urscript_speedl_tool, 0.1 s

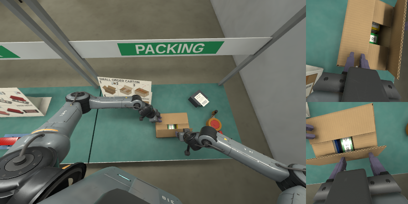R 208 757 55, -1 97 26, 100 0 4, 70. L 53 801 163, 51 85 -12, 3 -16 -99, 20. Base. Head 22 69. Camera 1727, 0 93 36, 100 0 0

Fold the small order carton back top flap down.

speedl(in_tool([0.049, -0.003, 0.127, 0.00, 0.00, 0.00]), a=5) # right
rq_move(65) # right
speedl(in_tool([0.000, 0.000, 0.000, 0.00, 0.00, 0.00]), a=5) # left
rq_move(202) # left
set_base([0.000, 0.000, 0.00])
set_head([0.00, 0.00])
